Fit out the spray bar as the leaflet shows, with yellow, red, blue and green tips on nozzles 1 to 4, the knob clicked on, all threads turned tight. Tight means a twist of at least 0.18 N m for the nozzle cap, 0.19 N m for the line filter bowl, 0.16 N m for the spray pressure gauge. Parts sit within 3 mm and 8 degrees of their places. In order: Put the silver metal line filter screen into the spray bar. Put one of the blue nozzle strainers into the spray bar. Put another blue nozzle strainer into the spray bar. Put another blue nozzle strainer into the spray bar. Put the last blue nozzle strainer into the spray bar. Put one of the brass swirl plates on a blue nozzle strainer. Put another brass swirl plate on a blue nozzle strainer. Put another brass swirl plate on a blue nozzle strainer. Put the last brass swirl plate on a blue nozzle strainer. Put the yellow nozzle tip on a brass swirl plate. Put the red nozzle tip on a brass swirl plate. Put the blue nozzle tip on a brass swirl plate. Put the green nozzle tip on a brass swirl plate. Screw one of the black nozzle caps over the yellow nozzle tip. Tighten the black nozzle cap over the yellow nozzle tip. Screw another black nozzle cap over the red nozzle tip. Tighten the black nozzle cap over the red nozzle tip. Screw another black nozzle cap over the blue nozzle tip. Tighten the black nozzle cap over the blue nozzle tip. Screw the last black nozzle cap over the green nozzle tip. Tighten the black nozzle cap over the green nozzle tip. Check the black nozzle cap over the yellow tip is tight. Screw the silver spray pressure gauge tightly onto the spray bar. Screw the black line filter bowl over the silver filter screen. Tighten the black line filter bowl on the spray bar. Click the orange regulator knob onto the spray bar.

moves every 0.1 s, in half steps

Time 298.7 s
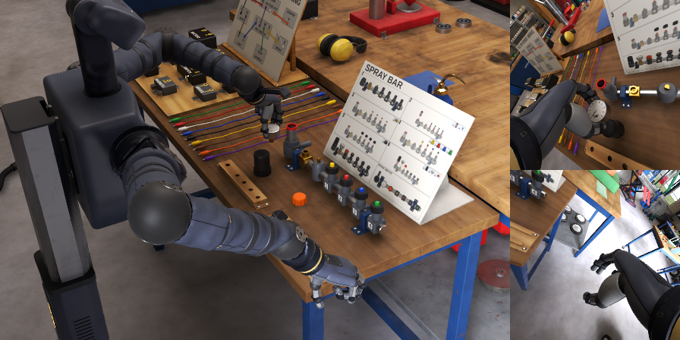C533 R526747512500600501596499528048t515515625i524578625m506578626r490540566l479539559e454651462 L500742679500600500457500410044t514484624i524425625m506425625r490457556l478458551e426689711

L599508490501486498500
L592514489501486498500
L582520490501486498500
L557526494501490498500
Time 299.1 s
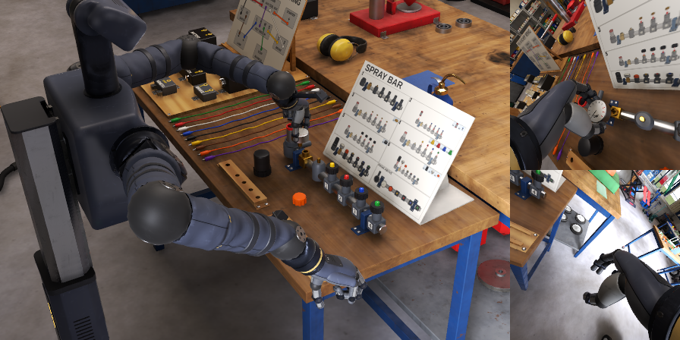C533 R526747512500600501596499528048t515515625i524578625m506578626r490540566l479539559e454651462 L519746676500600500467500406044t514484624i524425625m506425625r490457556l478458551e442691700

L530526498
L508516501
L499504502
L499500502t502488498
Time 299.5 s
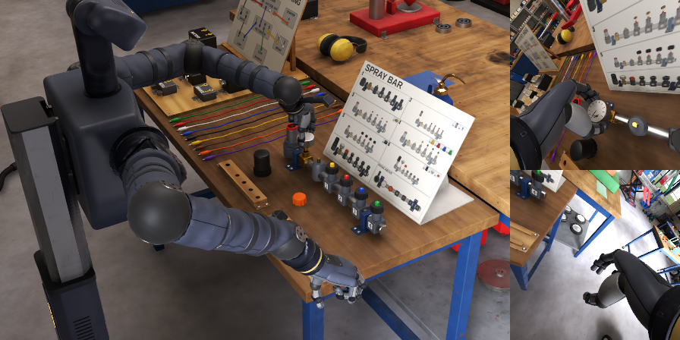C533 R525747513500600501596499528048t515515625i524578625m506578626r490540566l479539559e454651462 L521749676500600500467500405044t515484624i524425625m506425625r490457556l478458551e445693697

hold
R500500500
hold
hold
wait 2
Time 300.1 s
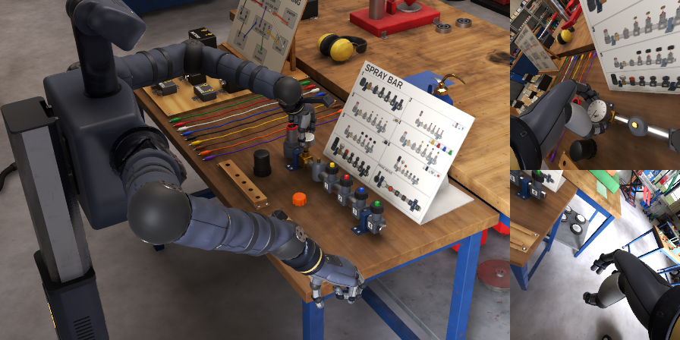C533 R525747513500600501596499528048t515515625i524578625m506578626r490540566l479539559e454651462 L521749676500600500467500405044t515484624i524425625m506425625r490457556l478458551e445693697

L498498499
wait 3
L498502499t500488499
L498506499
L498510499
